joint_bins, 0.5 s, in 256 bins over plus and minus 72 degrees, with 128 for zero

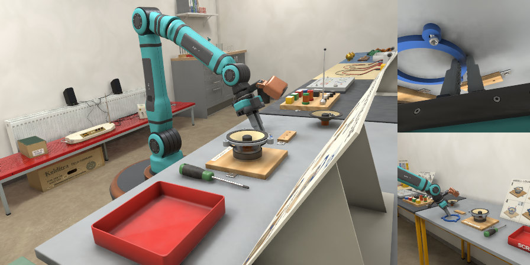R joints -12 -6 127 -6 32 11, 633 107 17, 47 4 -88, -9 100 0, 11. Camera 1368 -647 346, -80 53 -30, 57 82 -8

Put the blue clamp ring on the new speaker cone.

128 128 127 128 129 127 0
